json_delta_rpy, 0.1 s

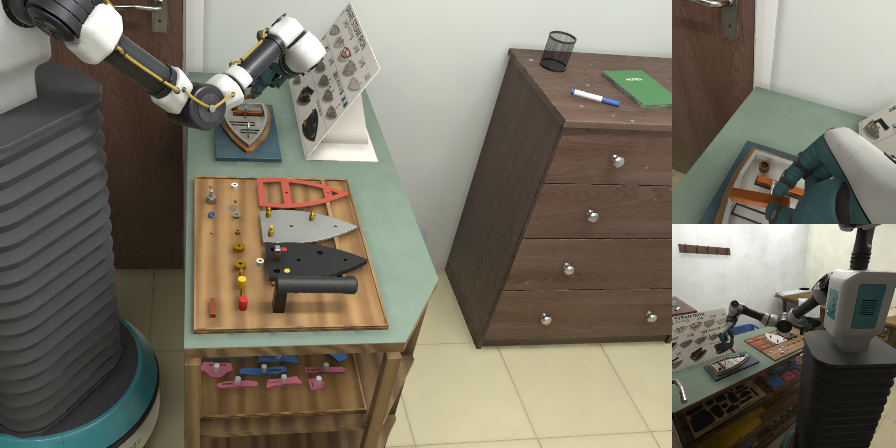R 540 -250 124, -28 38 -88, 81 59 0, 0, tips 16 37 124, 17 57 125, 6 45 63, -10 43 56, -22 42 51. Base. Camera -828 -1098 979, 73 30 -61, 47 -87 13

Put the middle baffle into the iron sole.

{"arm": {"position": {"x": 0.0, "y": -0.3, "z": -0.1}, "thumb": {"thumb_x": -0.9, "thumb_y": -2.6, "thumb_z": 1.2}, "index": {"index_x": -1.0, "index_y": 2.0, "index_z": 1.0}}, "base": {"forward": 0.3, "left": -0.5, "turn_left": 0.6}}
